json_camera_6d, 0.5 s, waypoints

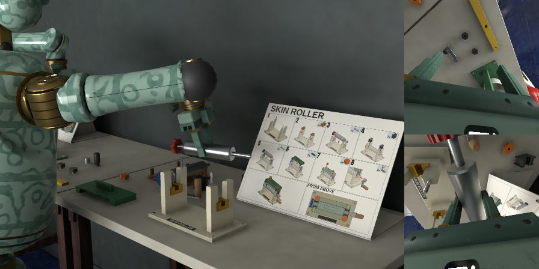R 12 41 1479, 28 94 21, 51 -32 80, 40. L -473 -97 1793, 2 98 22, -100 2 1, 110. Base. Camera 547, -1 -97 -23
{"right": {"position": [0.012, 0.041, 1.479], "rotation": [-0.817, 0.119, 0.565, 0.506, -0.325, 0.799], "gripper": 0.040}, "left": {"position": [-0.473, -0.097, 1.793], "rotation": [-0.007, 0.221, -0.975, -1.000, 0.020, 0.012], "gripper": 0.110}, "base": [0.000, 0.000, 0.000]}

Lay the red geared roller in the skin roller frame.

{"right": {"position": [0.036, 0.036, 1.422], "rotation": [-0.652, 0.079, 0.754, 0.704, -0.306, 0.641], "gripper": 0.030}, "left": {"position": [-0.474, -0.097, 1.793], "rotation": [-0.007, 0.222, -0.975, -1.000, 0.020, 0.012], "gripper": 0.110}, "base": [0.000, 0.000, 0.000]}
